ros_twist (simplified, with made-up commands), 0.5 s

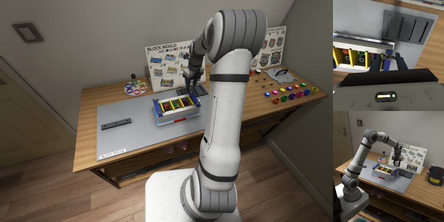R 606 -67 150, 0 0 -100, 45 -90 0, 40. Base. Camera -1 142 678, 63 -6 -77, -10 -99 0

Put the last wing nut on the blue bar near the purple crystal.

twist: {linear: {x: -0.016, y: -0.006, z: -0.016}, angular: {x: 0.00, y: 0.00, z: 0.00}}
gripper: {position: 0.035}
cmd_vel: {linear: {x: 0.000, y: 0.000}, angular: {z: 0.000}}
